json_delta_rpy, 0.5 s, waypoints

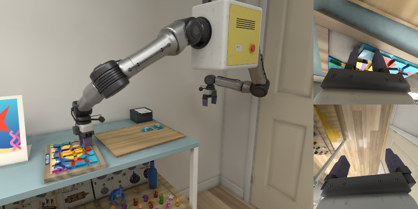R 338 -356 940, 0 0 -100, 0 -100 0, 94. L 356 572 892, 0 0 -100, -100 -3 0, 37. Base. Camera -565 893 1287, 75 -62 -23, -64 -77 -2

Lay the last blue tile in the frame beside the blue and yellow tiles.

{"right": {"position": {"x": -0.2, "y": -0.2, "z": 0.1}}, "left": {"position": {"x": -0.1, "y": 0.0, "z": 6.0}, "rotation": {"roll": 0.2, "pitch": 0.0, "yaw": 0.2}, "grip": 0.55}}
